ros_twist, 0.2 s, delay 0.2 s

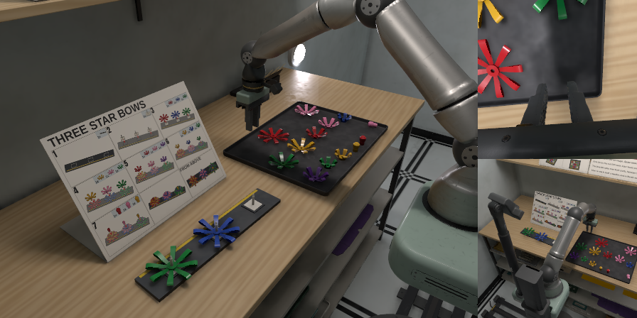R 649 -39 898, 0 0 -100, 3 100 0, 25. Camera 50 863 1455, 49 -68 -53, -81 -59 0

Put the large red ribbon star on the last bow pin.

twist: {linear: {x: 0.061, y: -0.207, z: -0.060}, angular: {x: 0.01, y: 0.01, z: 0.01}}
gripper: {position: 0.025}
